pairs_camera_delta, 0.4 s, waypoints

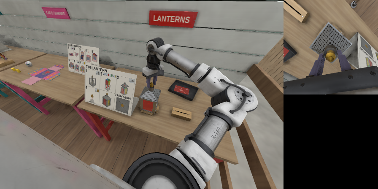R 61 -65 596, -1 70 71, -84 39 -39, 37. Base. Camera 1406, 0 -70 -71

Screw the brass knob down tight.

position x=+0 y=-1 z=+0 rotation rx=+0.0 ry=+0.2 rz=+0.2 grip=-37 | base forward=+0 left=+0 turn_left=+0.0
